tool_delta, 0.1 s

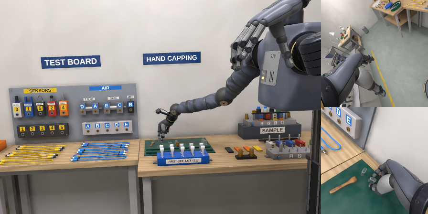R -17 481 1722, -22 97 -8, -38 -1 93, 11, tips 15 28 124, 15 66 126, 6 43 74, -10 40 66, -22 39 59. L 219 20 631, 0 100 0, 100 0 4, 96, tips 15 12 123, 21 -106 124, 4 -106 125, -13 -107 122, -28 -104 102. Base. Camera 505, -1 17 99, 100 4 0

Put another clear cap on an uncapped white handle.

R500500500500500500492t500505500i500493500m500500500r500500500l500500500 L500500500 B500500500
